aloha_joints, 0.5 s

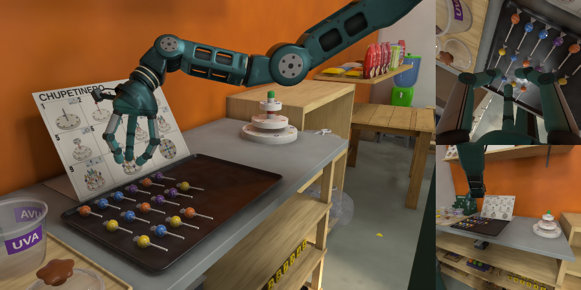R joints -60 50 53 39 -65 132, 316 594 977, -8 23 -97, 24 -94 -24, 29, tips 0 -23 152, 19 11 152, -20 11 153. Torso joints 716. Base. Camera -361 793 1237, 80 -50 -33, -53 -85 -1
[-1.052, 0.875, 0.924, 0.683, -1.137, 2.301, 0.20, 0.000, -0.023, 0.152, 0.019, 0.011, 0.152, -0.020, 0.011, 0.153, 0.716, 0.000, 0.000, 0.000]

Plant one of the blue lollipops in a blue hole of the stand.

[-1.052, 0.878, 0.938, 0.678, -1.149, 2.313, 0.20, 0.000, -0.023, 0.153, 0.019, 0.012, 0.153, -0.020, 0.011, 0.153, 0.666, 0.000, 0.000, 0.000]
